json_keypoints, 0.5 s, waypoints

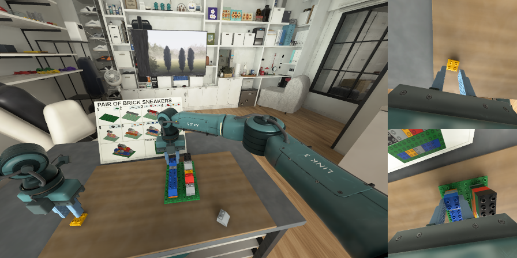R 548 13 58, 1 1 -100, -2 -100 -1, 31. L 378 312 57, 1 0 -100, -12 -99 0, 30. Base. Camera 117 -14 463, 86 -13 -50, -15 -99 0
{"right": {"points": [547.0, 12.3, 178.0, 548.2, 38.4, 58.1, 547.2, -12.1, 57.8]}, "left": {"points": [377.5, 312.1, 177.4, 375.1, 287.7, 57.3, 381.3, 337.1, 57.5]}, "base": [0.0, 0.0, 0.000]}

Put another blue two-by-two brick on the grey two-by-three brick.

{"right": {"points": [546.0, 12.4, 176.9, 547.4, 45.4, 57.1, 546.1, -19.1, 56.7]}, "left": {"points": [378.4, 312.0, 154.9, 375.9, 287.6, 34.9, 382.0, 336.9, 35.0]}, "base": [0.0, -0.1, 0.000]}
